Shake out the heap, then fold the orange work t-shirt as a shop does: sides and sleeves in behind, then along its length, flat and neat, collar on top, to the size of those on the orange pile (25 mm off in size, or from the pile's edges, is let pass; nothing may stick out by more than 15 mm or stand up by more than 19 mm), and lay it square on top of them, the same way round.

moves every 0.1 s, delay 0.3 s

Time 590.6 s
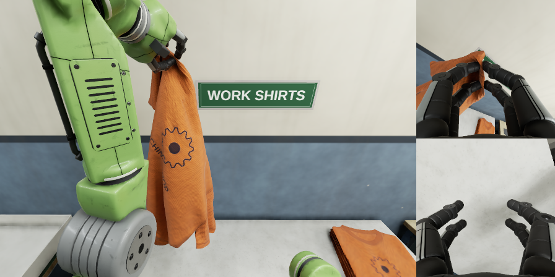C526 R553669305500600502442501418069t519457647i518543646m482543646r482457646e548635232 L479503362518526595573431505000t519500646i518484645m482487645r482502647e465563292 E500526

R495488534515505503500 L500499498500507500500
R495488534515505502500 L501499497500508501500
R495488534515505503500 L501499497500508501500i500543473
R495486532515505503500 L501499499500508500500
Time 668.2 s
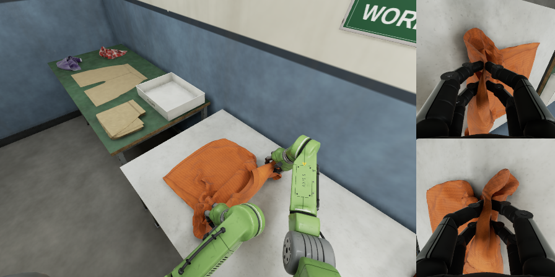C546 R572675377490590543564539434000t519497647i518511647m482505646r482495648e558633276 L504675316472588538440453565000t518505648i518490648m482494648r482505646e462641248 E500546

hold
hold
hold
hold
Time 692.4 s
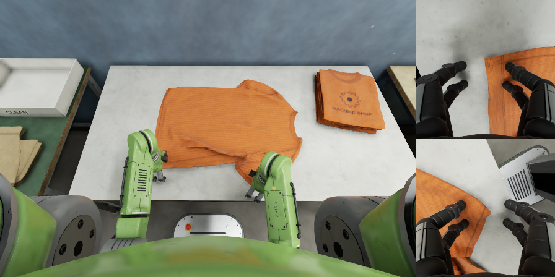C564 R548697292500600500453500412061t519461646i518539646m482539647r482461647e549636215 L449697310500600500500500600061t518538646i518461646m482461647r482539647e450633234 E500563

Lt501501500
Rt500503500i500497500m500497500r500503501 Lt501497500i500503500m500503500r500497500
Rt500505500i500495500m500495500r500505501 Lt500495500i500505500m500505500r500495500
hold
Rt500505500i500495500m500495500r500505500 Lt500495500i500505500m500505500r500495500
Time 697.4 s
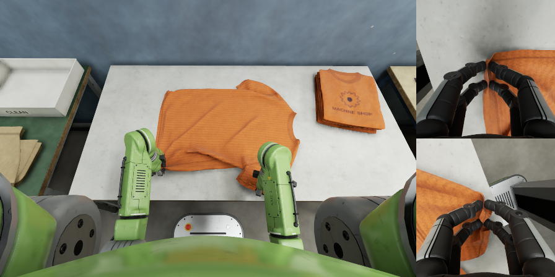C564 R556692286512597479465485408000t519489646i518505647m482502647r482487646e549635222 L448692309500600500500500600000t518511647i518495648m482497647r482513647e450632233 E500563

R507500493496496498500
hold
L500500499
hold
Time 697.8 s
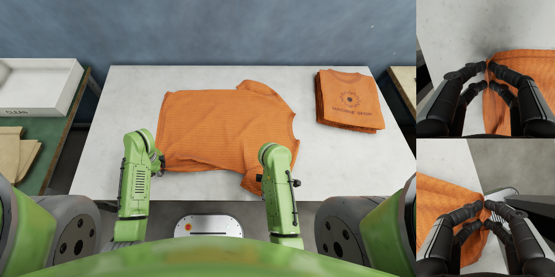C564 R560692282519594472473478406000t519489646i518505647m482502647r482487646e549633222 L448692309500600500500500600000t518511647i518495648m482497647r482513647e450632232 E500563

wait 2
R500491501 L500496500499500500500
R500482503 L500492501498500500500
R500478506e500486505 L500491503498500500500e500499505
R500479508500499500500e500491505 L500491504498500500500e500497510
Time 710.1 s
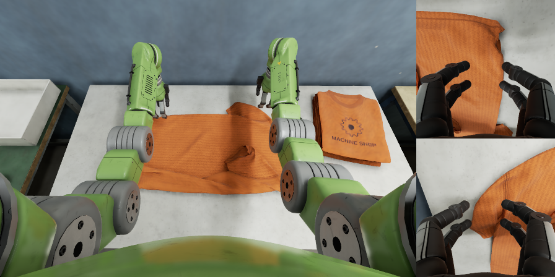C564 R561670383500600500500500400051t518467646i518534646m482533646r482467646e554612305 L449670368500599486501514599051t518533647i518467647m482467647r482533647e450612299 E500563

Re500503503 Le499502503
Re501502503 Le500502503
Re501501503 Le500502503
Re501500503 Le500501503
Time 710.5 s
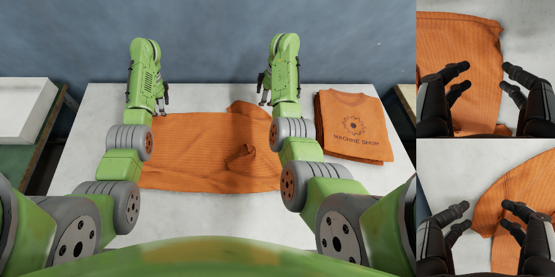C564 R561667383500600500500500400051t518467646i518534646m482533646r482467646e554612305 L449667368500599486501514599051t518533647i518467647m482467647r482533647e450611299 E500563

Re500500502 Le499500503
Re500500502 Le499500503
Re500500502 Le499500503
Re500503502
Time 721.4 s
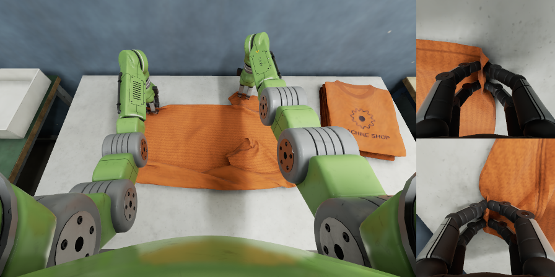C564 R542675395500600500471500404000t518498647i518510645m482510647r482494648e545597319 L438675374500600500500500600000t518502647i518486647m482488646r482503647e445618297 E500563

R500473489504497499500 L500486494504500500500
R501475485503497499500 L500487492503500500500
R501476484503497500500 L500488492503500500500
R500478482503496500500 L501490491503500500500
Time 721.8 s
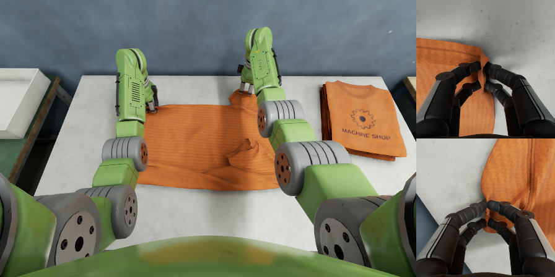C564 R542667393501600504473504404000t518498647i518510645m482510647r482494648e545604313 L438671372500600504500496600000t518502647i518486647m482488647r482503647e445619294 E500563

R500480480503496499500 L501490490503500500500
R500481477502497499500 L500491489503500500500
R500481475502497499500 L500491488503500500500
R500483473503497499500 L500492487503500500500
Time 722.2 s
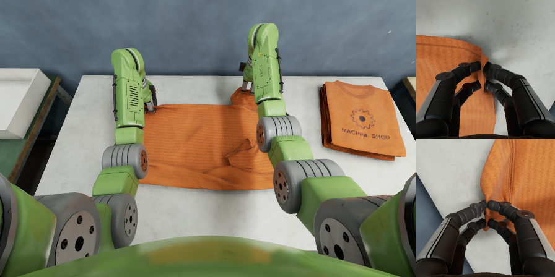C564 R542658387501600509478509403000t518498647i518510645m482510647r482494648e545612306 L438667370500600509500491600000t518502647i518486647m482488646r482503647e445620290 E500563

R500484471503497499500 L500492486504500500500
R500486469502497499500 L500493485504500500500
R500487469502497499500 L500493485503500500500
R500490468502497499500 L500495484503500500500m500544468
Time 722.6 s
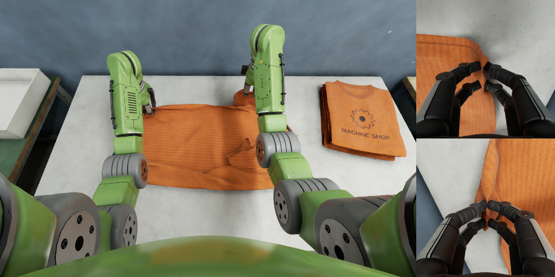C564 R542650377502599514482514403000t518498647i518510645m482510647r482494648e545617298 L438663365500599513500487599000t518502647i518486647m482488646r482503647e446623284 E500563

R501492467503496500500 L500496484503500500500
R501494466503496500500 L500497483503500500500
R501496465502497499500 L500497483503500500500
R500498465502497499500 L500498483503500500500
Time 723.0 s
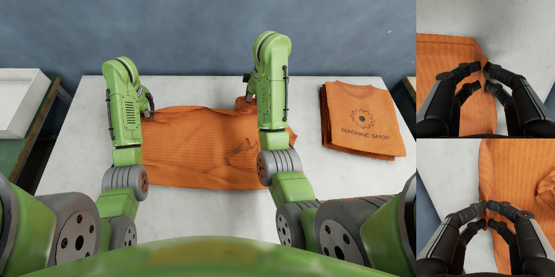C564 R542646364502598519487519403000t518498647i518510645m482510647r482494648e545621287 L438661359500598519500481598000t518502647i518486647m482488646r482504647e446625277 E500563

R500499466502497499500 L500499483503500500500
R500502466503497499500 L500500483503500500500
R500504466503497499500 L500501484503500500500
R500506467502497499500 L500503484503500500500
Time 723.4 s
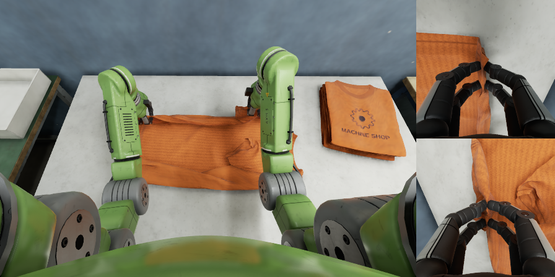C564 R542644350502597524492524403000t518498647i518510645m482510647r482494648e546625273 L438660353500597523500477597000t518502647i518486647m482488646r482504647e447628269 E500563

R500508469502497499500 L501504484503500500500
R500510470503497500500 L500504485503500500500
R501512471503497499500 L500504486503500500500
R501513473503497499500 L500506487503500500500
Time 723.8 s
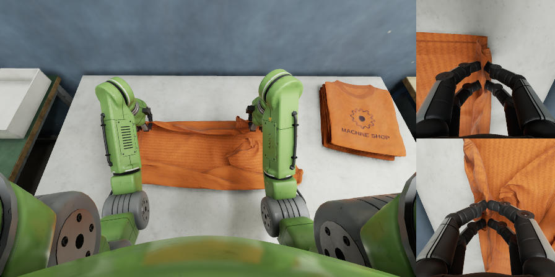C564 R542646337502596528496528404000t518498647i518510645m482510647r482494648e547629259 L438661347500596528500472596000t518502647i518486647m482488646r482504647e448631260 E500563

R500515474503496499500 L500507488504500500500
R500516477502496499500 L500507489504500500500
R500518479502497500500 L500507489503500500500
R500519482503497500500 L500508491503500500500
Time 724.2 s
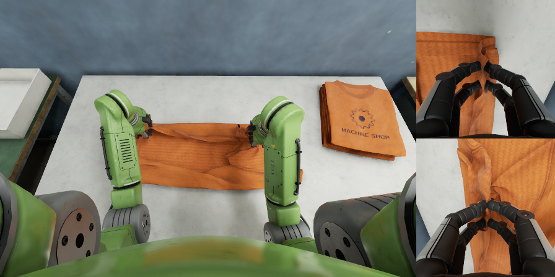C564 R542651326502594533501533406000t518498647i518510645m482509647r482494648e549635244 L438663341500595532500468595000t518502647i518486647m482488646r482504647e449633252 E500563

R500520484503497499500 L500509492503500500500
R500520486503497499500 L500509493504500500500
R500521489504497500500 L500510494504500500500
R500522493504497500500 L500510496504500500500
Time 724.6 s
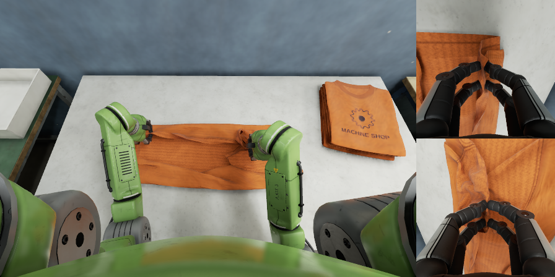C564 R542658318501593537506536407000t518498647i518510645m482509647r482494648e551638230 L438666338500593536500464593000t518502647i518486647m482488646r482504647e450635245 E500563

R500521495503497499500 L500509497503500500500
R500514497502498499500 L501506498502500500500
R500505499
Re500488494 L500500500
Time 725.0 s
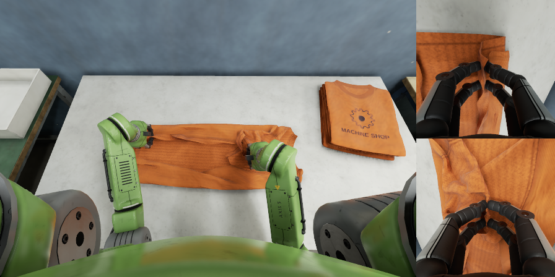C564 R542667314500591541510541409000t518498647i518510645m482509647r482494648e553637219 L438670336500591541501459591000t518502647i518486647m482488646r482504647e451636239 E500563

Re500488495
hold
hold
R500500500
R500501502 L499501500
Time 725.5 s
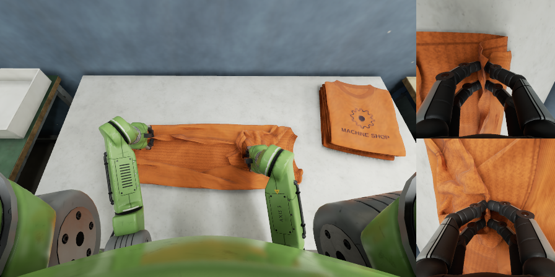C564 R542670314500591542511542410000t518498647i518510645m482509647r482494648e553637215 L438672336500591542500458591000t518502647i518486647m482488646r482504647e451637237 E500563

hold
hold
hold
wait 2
Lm500544469
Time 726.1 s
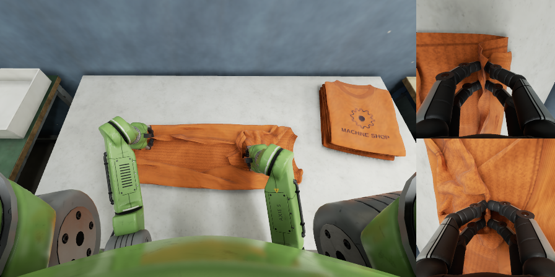C564 R542670314500591542511542410000t518498647i518510645m482509647r482494648e553637216 L437672336500591542500458591000t518502647i518486647m482488646r482504647e451637237 E500563

Rt501522484i500470481m500466477r500533475 Lt500479484i500535478m500533479r500467475
Rt501495496i500497497m500494494r500503493 Lt500506497i500508494m500506495r500498494
R500499499t501473500i500520502m500520500r500477499 Lt500525500i500484500m500483500r500525499
Rt500471500i500526503m500526501r500473500 Lt500530501i500477501m500477501r500530500
Rt500476500i500524503m500526502r500474501 Lt500525501i500477502m500476502r500528501
Rt500491499i500511500m500511500r500488500 Lt500510500i500490501m500489501r500512501
Rt500499500i500503500r500497500 Lt500501500m500498500r500503500
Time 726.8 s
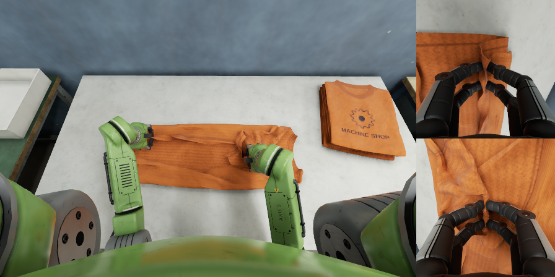C564 R542670314500591542511542410007t519488646i518511644m482511644r482490645e553637216 L437672336500591542500458591008t518511645i518488644m482487644r482509645e451637237 E500563

hold
Lr500499500
L501499499
hold
R500499499
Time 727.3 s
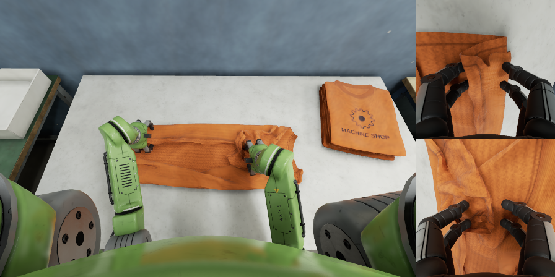C564 R542670314500591542512542410051t518467646i518533646m482534646r482466646e553637216 L437672336500591542501458591050t518533647i518467647m482467646r482534647e451637237 E500563

R500499498 L500500497
R500499496499501501500 L500500494
R500499494498501501500 L500499493
R500499493497501501500 L500499493
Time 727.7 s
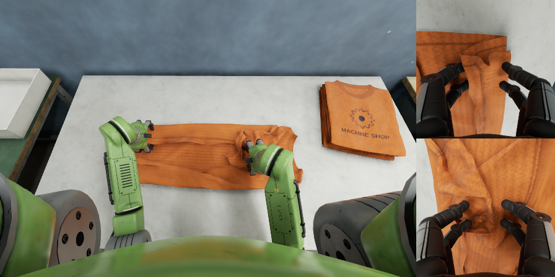C564 R542670314500591542512542410051t518467646i518533646m482534646r482466646e553637216 L438672336500591542501458591050t518533647i518467647m482467646r482533647e451637237 E500563

R500500494497501500500 L500500493
R500500494498502500500 L500500493
R500499491497502501500 L500498489
R500496487496503501500 L500496484
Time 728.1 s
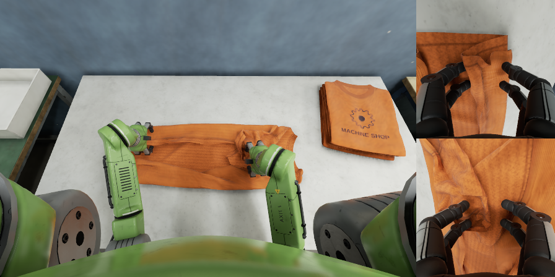C564 R542669312500592539510539409050t518467646i518533646m482533646r482467646e553637215 L438672333500591542500458591050t518533647i518467647m482467646r482533647e452637235 E500563

R500495485495504501500 L500495481
R500493485495504501500 L500494481
R499484490493507502500 L501484485495500500500
R498473496491511503500 L502471491490500500500
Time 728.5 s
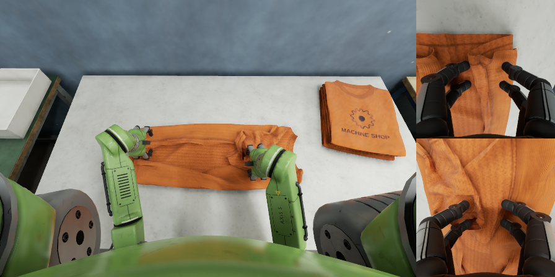C564 R542668308500594535506535407050t518467646i518533646m482534646r482467646e554636215 L438671328500591543501457591050t518533647i518467647m482467646r482533647e453636230 E500563

R496467501490513504500 L503463496488500500500
R495467502491513504500 L504463497488500500500
R496476502494509503500 L503474498492500500500
R498489500497504501500e499486506 L502488499
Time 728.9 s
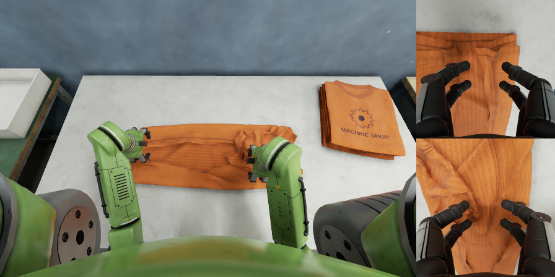C563 R541661304501597525493525403050t518467646i518533646m482534646r482467646e553636220 L438662323500594535501465594050t518533647i518467647m482467646r482533647e453634230 E500563

Le499501505
L500499499499500500500
hold
hold
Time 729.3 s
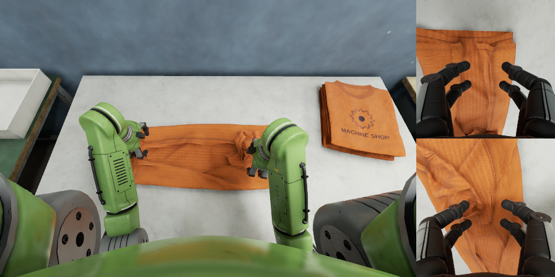C564 R540653304500598518483517403050t518467646i518533646m482534646r482467646e552631228 L439655322500596526501474596050t518533647i518467647m482467646r482533647e451630238 E500563

R499501505499508501500t500499500i500501500r500499500
R498501509498515501500e499496511 Le500501500
R497501511498518501500
R496502510498518502500
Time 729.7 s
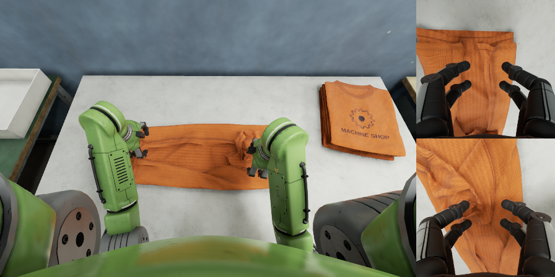C564 R540653304500598518482517403050t518467646i518533646m482534646r482467646e552630228 L439654322500597526500474597050t518533647i518467647m482467646r482533647e451630239 E500563

R497503511499518502500
R497502511499518502500
R497502510498517501500
R497501510498517501500
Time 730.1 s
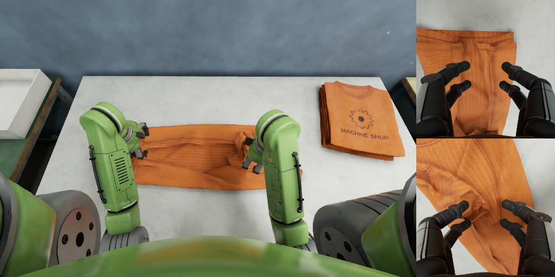C564 R539655309502599514457513411052t518466646i518534646m482534646r482466646e551630233 L439655322500597526500474597050t518533647i518467647m482467646r482533647e451631239 E500563

R497502510498518502500
R497502511498518502500
R497502511498518502500
R497501511499518502500
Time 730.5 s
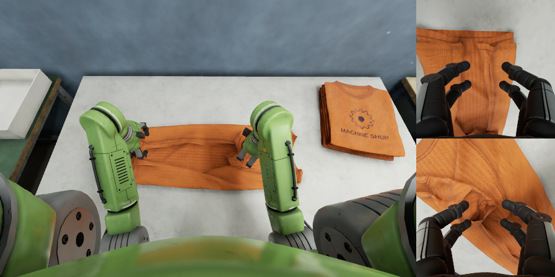C564 R537656313503599511436510424052t518466646i518534646m482534646r482466646e550629239 L439655322500597526500474597050t518533647i518467647m482467646r482533647e451631239 E500563

R497501510499518502500
R497502510498518501500
R497502510498518501500
R497501510499518502500
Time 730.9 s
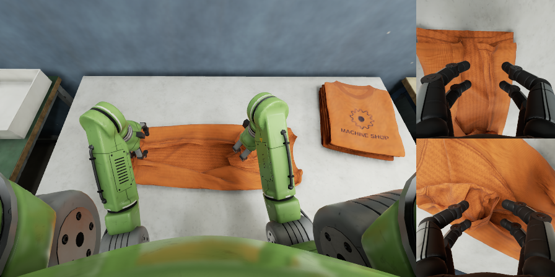C564 R536657318503600507418506444052t518466646i518534646m482534646r482466646e549627245 L439655322500597526501474597050t518533647i518467647m482467646r482533647e451631239 E500563

R497501510499518502500
R497502510498517502500
R498502510498517502500
R498501510499517502500
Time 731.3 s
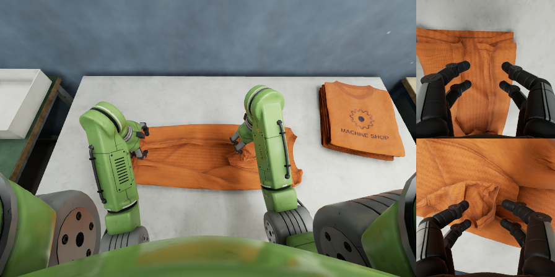C564 R535658323502600503406503467052t518466646i518534646m482534646r482466646e547625250 L439655322500597526501474597050t518533647i518467647m482467646r482533647e451631239 E500563

R498501506499511501500
R499500501
hold
hold
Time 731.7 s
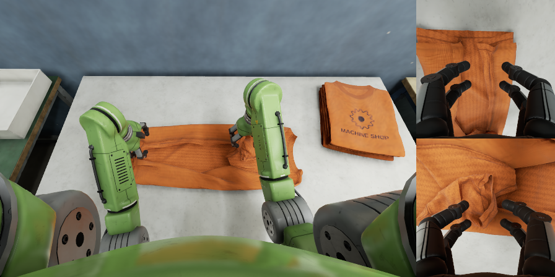C564 R534659327500600500400500491052t518466646i518534646m482534646r482466646e547624256 L439655321500597526500474597050t518533647i518467647m482467646r482533647e451631239 E500563

hold
hold
R503501502500497500500t500505500i500495500m500495500r500505500
R506502504500494500500t500511500i500489500m500489500r500511500
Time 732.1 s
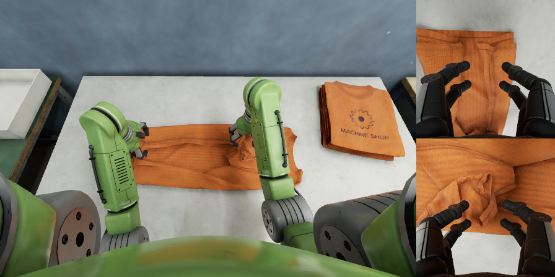C564 R534659327500600500400500492052t518466646i518534646m482534646r482466646e546624257 L439655321500597526500474597050t518533647i518467647m482467646r482533647e451631239 E500563

R507502506501493500500t500512500i500488500m500488500r500512500e501498503
R507502506501493500500t500512500i500488500m500489500r500512500e501497503
R507502505500493500500t500512500i500488500m500489500r500512500e501497503
R507503505500493500500t500503499i500496499m500496499r500504499e501497503 Le500500500
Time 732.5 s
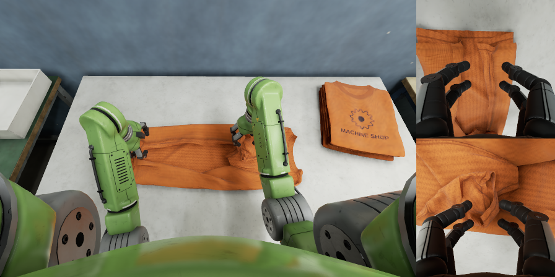C564 R535659328500600500401500486037t518474647i518527647m482527646r482473646e546624257 L439655321500597525501475597050t518533647i518467647m482467646r482533647e451631239 E500563

R506502505501493500500t500513495i500481493m500481493r500519493e501498503
R506502505501493500500t500503500i500496500m500497500r500504500e501497503 Le500502500
R507502505500493500500i500499502m500500502
R507503505500494500500t500504499i500493498m500493498r500506498
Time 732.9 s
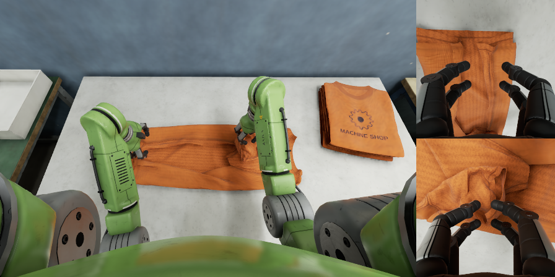C564 R538662331500600500403500477015t518485646i518516646m482516646r482484646e547624259 L439656322500597526501474597050t518533647i518467647m482467646r482533647e451631239 E500563

R507502506501494500500t500517492i500476487m500476487r500524487
R506502505501493500500t500498501i500503501m500502501r500497501
R506502505500493500500r500494503
R506504505500493499500t500495502m500507503r500493503
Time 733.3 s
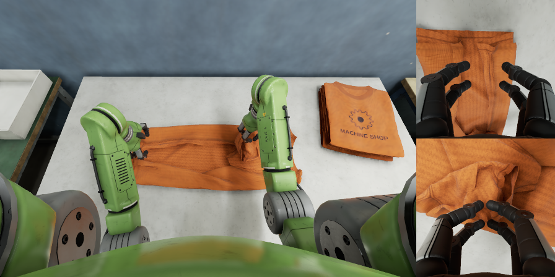C564 R540663334500600500405500467000t518492644i518506644m482507644r482493644e547623260 L439656322500597526500474597050t518533647i518467647m482467646r482533647e451632239 E500563

R504509503500494499500m500503502r500497502
R502515500500494500500
R501518499501494500500
R500518499501494500500
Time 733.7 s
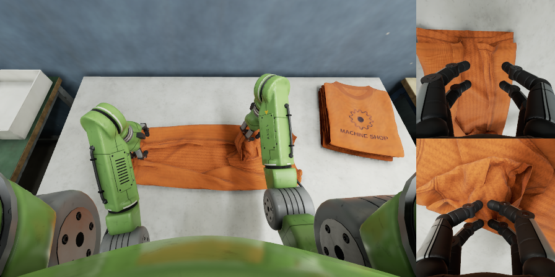C564 R543665336500600500409500458007t518488646i518511646m482511646r482488646e548623262 L439656321500597526500474597050t518533647i518467647m482467646r482533647e451632239 E500563

R499514499
R500509499
R500506500
R499506499500499500500
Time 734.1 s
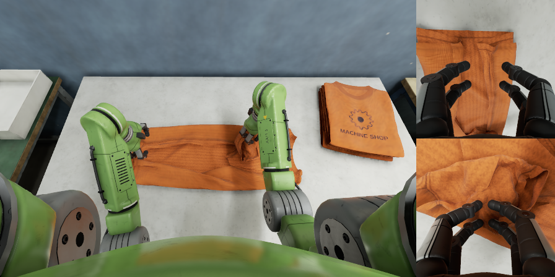C564 R543672336500600500413500450007t518488646i518512646m482512647r482488647e548626261 L439656321500597526501474597050t518533647i518467647m482467646r482533647e451632239 E500563

R497503495500496500500
R496501490500493500500
R494500488500492500500
R494499488500492500500
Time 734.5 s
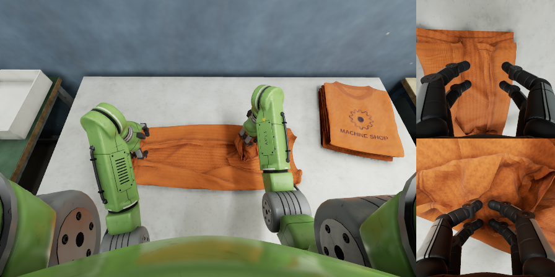C564 R543675336500600500414500449007t518488646i518512646m482512647r482488647e548628261 L439656321500597526501474597050t518533647i518467647m482467646r482533647e451632239 E500563

R493499488500492500500
R493500488500491500500
R494500488500491500500
R494500488500491500500
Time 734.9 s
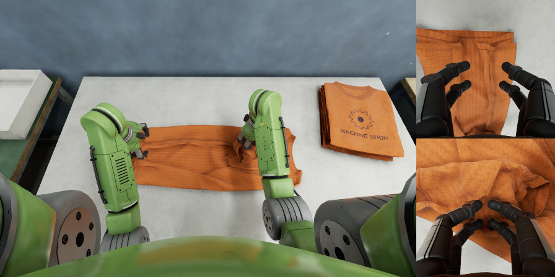C564 R540675332500600500420500440008t518488646i518512646m482512647r482488647e547628257 L439656321500597526501474597050t518533647i518467647m482467646r482533647e451632239 E500563

R493500488500492500500
R493499488500492500500
R494500488500491500500
R494500488500491501500
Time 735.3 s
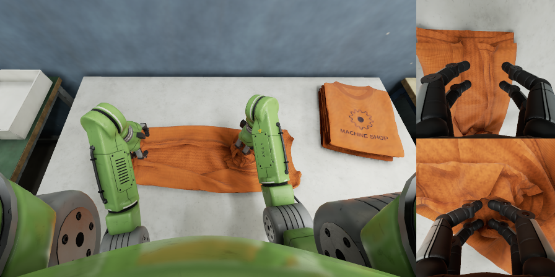C564 R538675327500600501429501430008t518488646i518512646m482512647r482488647e548628252 L439656321500597525501475597050t518533647i518467647m482467646r482533647e451632239 E500563

R494500488500492501500
R494500489500492500500
R496500493
R498500496499498500500t500500501
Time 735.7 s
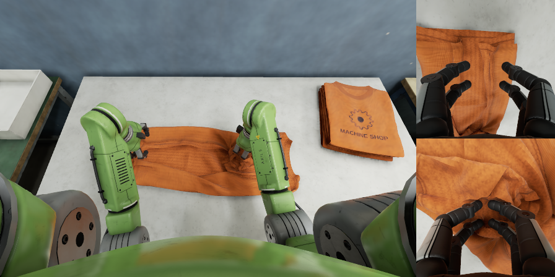C564 R535675323500600501438500422008t518488646i518512646m482512647r482488647e548628248 L439656322500597525501475597050t518533647i518467647m482467646r482533647e451632239 E500563

hold
hold
Rt500501500
hold
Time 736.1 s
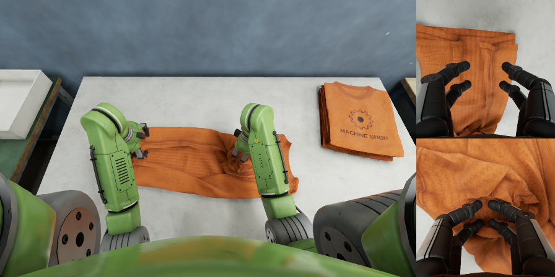C564 R533675320500600500443500418008t518488647i518512646m482512647r482488647e548627246 L439656322500597526501474597050t518533647i518467647m482467646r482533647e451632239 E500563

Re500506501 Le500506502
R503500503500503500500
R505500507500506500500
R506499509500508500500t500500499
R507500509501509500500 L501500499
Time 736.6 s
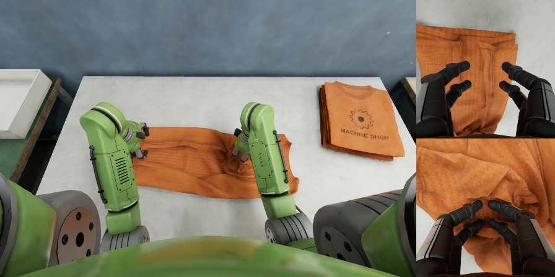C564 R534674320500600500442500418007t518488647i518512646m482512647r482488647e548627246 L439655322500597526501474597050t518533647i518467647m482467646r482533647e451631239 E500563

R507500509501509500500
R507499509500508500500
R507499509500508500500
R507499510500509500500
